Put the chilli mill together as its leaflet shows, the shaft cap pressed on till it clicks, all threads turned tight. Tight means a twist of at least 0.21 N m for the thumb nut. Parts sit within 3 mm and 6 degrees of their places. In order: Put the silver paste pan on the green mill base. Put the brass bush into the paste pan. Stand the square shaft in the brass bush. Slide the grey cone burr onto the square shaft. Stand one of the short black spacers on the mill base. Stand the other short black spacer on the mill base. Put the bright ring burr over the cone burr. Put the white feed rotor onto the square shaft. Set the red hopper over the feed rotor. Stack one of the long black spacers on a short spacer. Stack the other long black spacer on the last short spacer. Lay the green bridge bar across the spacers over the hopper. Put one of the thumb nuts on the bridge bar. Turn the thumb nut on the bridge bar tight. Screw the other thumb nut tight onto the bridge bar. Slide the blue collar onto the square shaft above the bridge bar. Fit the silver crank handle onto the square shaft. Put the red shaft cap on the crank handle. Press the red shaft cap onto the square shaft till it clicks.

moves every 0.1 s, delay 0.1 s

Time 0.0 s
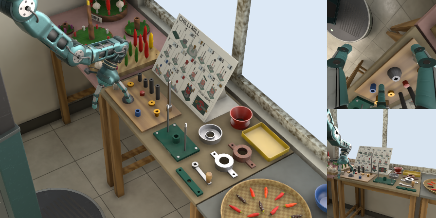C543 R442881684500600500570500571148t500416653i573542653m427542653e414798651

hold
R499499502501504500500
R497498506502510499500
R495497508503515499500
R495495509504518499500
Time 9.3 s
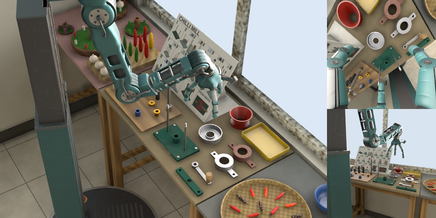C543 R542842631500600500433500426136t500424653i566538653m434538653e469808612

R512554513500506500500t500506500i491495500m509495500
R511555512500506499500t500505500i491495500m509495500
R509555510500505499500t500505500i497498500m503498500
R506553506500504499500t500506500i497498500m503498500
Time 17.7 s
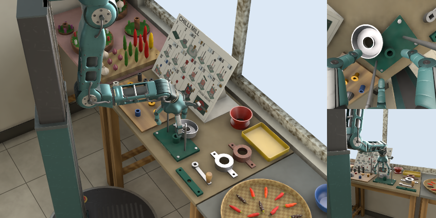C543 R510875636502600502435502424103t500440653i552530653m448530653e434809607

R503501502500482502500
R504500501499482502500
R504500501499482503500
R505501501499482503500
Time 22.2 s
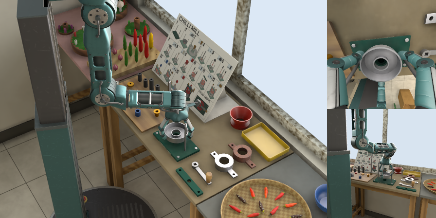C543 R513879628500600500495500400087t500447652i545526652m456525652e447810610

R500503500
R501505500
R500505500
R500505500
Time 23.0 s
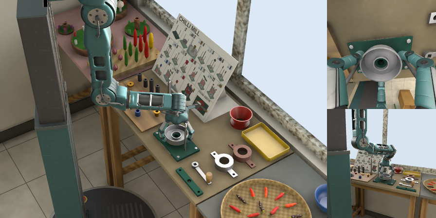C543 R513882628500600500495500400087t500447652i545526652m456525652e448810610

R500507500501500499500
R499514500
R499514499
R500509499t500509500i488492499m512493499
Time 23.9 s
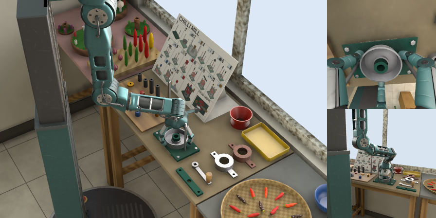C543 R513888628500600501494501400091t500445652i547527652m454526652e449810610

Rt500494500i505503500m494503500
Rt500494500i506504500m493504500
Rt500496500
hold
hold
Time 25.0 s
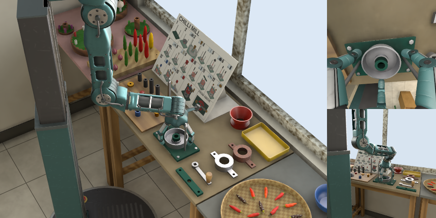C543 R513883628501600501494501400106t500439652i553531652m447531652e448810610

R490457519500503500500t500514500i489494500m511494500
R484462528500504501500t500508500i489494500m511494500
R481469536500505501500t500504500i489494500m511494500
R480474540500505500500t500507500i490494500m510494500
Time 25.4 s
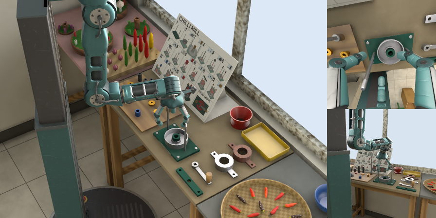C543 R507867638500600500490500400080t500452652i542524652m458524652e441810609

R479476539500505500500t500511500i490494500m510494500
R479477539501506500500t500512500i490494500m510494500
R480481538501506501500t500512500i490494500m510494500
R483497533501507501500t500503500i499499500m501499500
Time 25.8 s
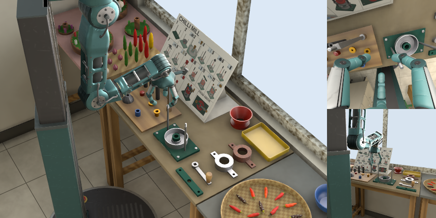C543 R499857654501600500482500402055t500463653i530517652m470518652e439809604

R486515528501508500500t500505499i494497499m506497499
R489530519500509500500t500502500i498499500m502499500
R493536512500508500500t500505500i496498500m504498500
R496538507501507500500t500501500i501500500m499500500
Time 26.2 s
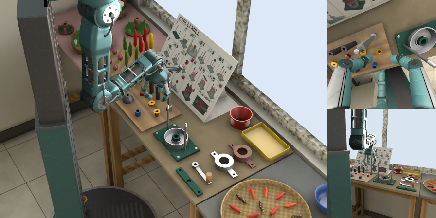C543 R493866665500600499470499405043t500469652i525514652m475515652e441809601

R498536504501506500500t500504499i494497498m506497498
R499531501500505500500t500502500i499500500m501500500
R500524500500503500500t500504499i496498499m504497499
R500514500t500507498i492495497m508495497
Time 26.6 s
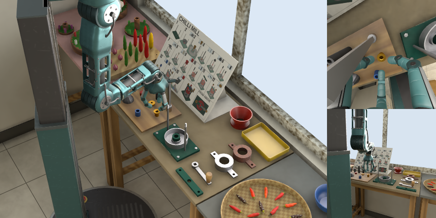C543 R493878666500600499463499407037t500472652i523513651m477513651e442809602

Rt500500501i501501501m499501501
hold
hold
R500507500500501500500t500498500
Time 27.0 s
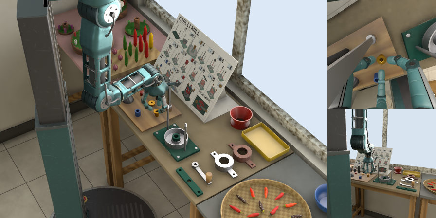C543 R493881666500600500463500407035t500473653i522513652m478513652e442809602

R501513501t500503500i498499500m502499500
R500514501t500506500i496498500m504498500
R500510500t500505500
R500506499t500505500i496498500m504498500
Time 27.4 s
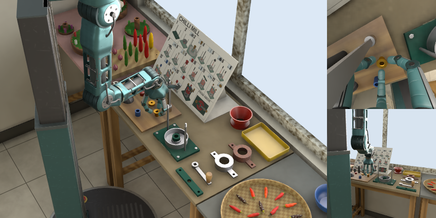C543 R493885666500600500462500408032t500477653i521512652m479512652e443810603

Rt500505500i496498500m504498500
Rt500505500i496498500m504498500
Rt500500499i499500500m504498500
Rt500503498i496498498m503498498
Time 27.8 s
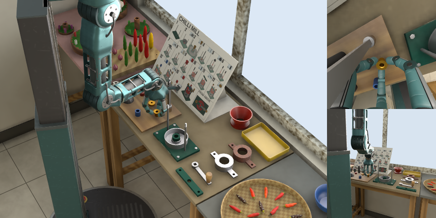C543 R493886666500600500462500408025t500480653i519511653m482511653e443810603

Rt500507497i492496496m507496496
Rt500509497i490494495m509495495
hold
hold
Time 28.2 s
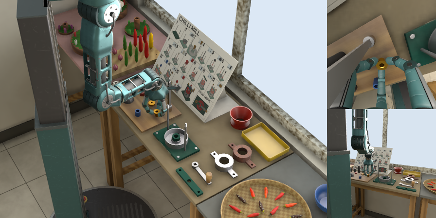C543 R493886666500600500462500408023t500481652i518510652m483510652e443810603

R500482500500499500500
R500464499500498500500
R502453497500498500500
R503450494500497500500
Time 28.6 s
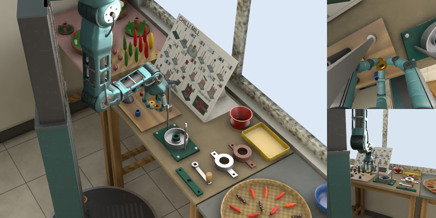C543 R493877666500600500464500407021t500483652i517510652m483510652e442809602

R505449491500496500500
R508451486500495500500
R512455480500495501500
R515459473499494501500
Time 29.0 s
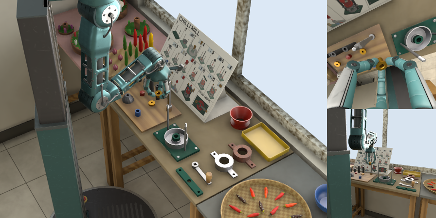C543 R495856661501600501469501405021t500483652i517510652m483510652e440809601

R518468466499493500500
R522478460499493500500
R524491457499493500500
R524503456499492500500
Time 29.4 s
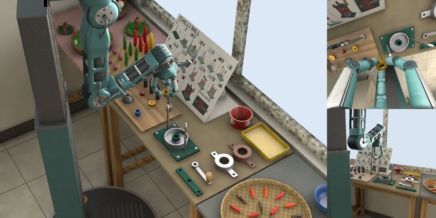C543 R504843644500600500480500402021t500483652i517510652m483510652e442810608

R521521462499492500500
R517535470500493500500
R511545480499494500500
R507549487499496500500t500505498i491495496m509496496
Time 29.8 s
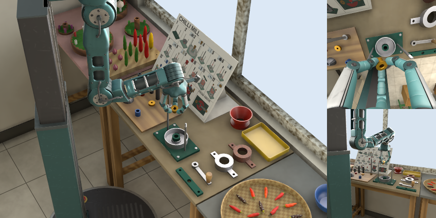C543 R511854631500600501489501401020t500483652i517510652m483510652e444810610

R503549493499497500500
R502545496500497500500m509496496
R501534498i491496496m509496496
R500521500i491496496m509496496
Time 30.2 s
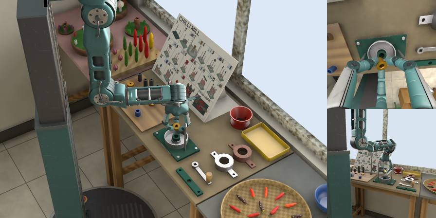C543 R513874628499600500494500400020t500483652i517510652m483510652e446810610

R500510500i491496496m509497496
Ri490496496m509497496
R500500500i490496496m509497496
Ri490496496m509497496
R500499501499501499500i491496496m509497496
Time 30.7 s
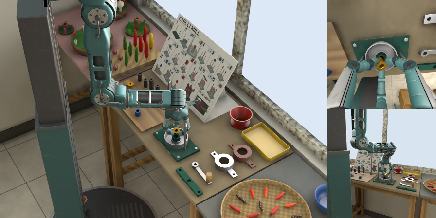C543 R513878628500600500494500400020t500483652i517510652m484510652e446810610

R500499502498506500500i490496496m509497496
R499500502497511501500i490496496m509497497
R499501502495515501500i490496496m509497497
R499500503495517501500i490496495m509497496
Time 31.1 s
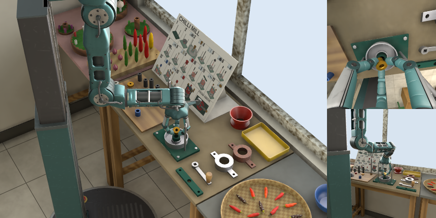C543 R513877629499600497486497401020t500483652i517510652m484509652e445810610

R500500503495517502500i490496496m510497496
R500500502494517502500i490496496m510497496
R501500501494517502500i491496496m509497496
R501500501495517501500i490496496m509497496
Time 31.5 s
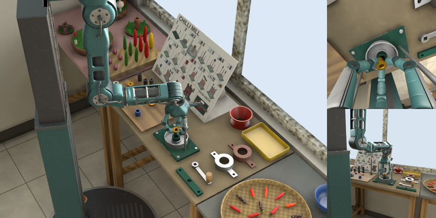C543 R512878630495599490463489408020t500483652i517510652m484509652e444810609

R501500501495517502500i490496496m509497496
R500500501495517502500i490496496m509497496
R501500500495517502500i490496496m509497496
R501500499495517503500i490496495m509497496
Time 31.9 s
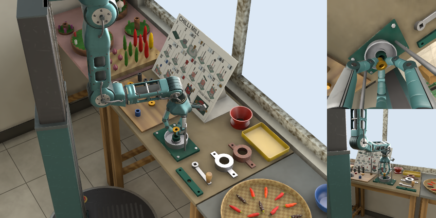C543 R512878630489598484441481421020t500483652i517510652m484509652e445810609

R501500499496517503500i490496495m509497496
R501500498497516503500i490496495m509497496
R501501498499513503500i490496496m510497496
R500501497500510502500i490496496m510497496
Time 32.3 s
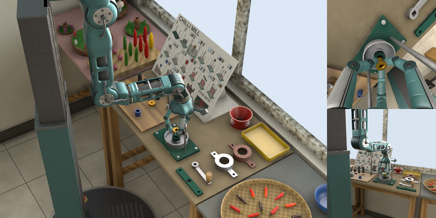C543 R513878629481596482425474439020t500483652i517510652m484509652e448810610

R500500498500506501500i490496496m510497496
Ri490496495m509498496
Ri490496495m510498496
R500500500t500505498i490496495m510498496
